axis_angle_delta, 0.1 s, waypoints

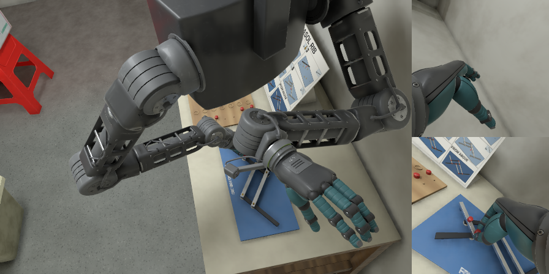R 17 -4 51, 3 2 -100, 33 94 3, 2, tips 15 34 124, 16 59 126, 7 44 67, -10 41 59. L 446 -154 505, 84 0 -55, -55 0 -84, 96, tips 15 12 123, 21 -106 124, 4 -106 125, -13 -107 122. Base. Camera 507 -376 1048, -52 25 -82, 56 82 -11

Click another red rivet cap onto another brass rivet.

right position: 0.0 0.0 -0.6; rotation: -0.07 1.00 -0.02 0.5; gripper: 0.0; thumb: 0.1 0.7 -0.2; index: 0.1 -0.6 -0.2; middle: 0.0 0.0 0.0; ring: 0.0 -0.1 0.0
left position: 0.0 0.0 0.1; rotation: -0.38 0.70 0.60 0.5
base: 0.0 0.0 0.0
